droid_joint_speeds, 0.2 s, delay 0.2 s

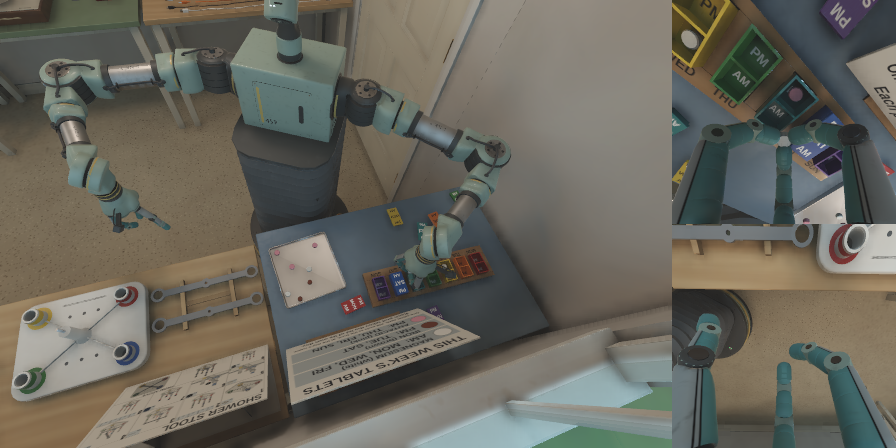R joints 97 65 -103 109 -120 99 -77, 443 -365 100, 0 0 -100, 1 -100 0, 62, tips 0 -85 146, 13 8 147, -14 8 147. L joints 81 81 -93 107 -123 95 12, 383 475 52, -1 0 -100, 97 23 -1, 11, tips 0 14 131, 12 -7 131, -12 -7 131. Torso joints 316. Base. Camera 759 252 959, -47 -4 -88, -22 97 7

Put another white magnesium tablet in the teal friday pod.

[0.00, 0.00, 0.00, 0.00, 0.00, 0.00, 0.00, 0.57, 0.000, 0.000, 0.000, 0.000, 0.000, 0.000, 0.000, 0.000, 0.000, -0.01, 0.00, 0.00, 0.00, 0.00, -0.01, 0.00, 1.00, 0.000, 0.000, 0.000, 0.000, 0.000, 0.000, 0.000, 0.000, 0.000, 0.000, 0.000, 0.000, 0.00]
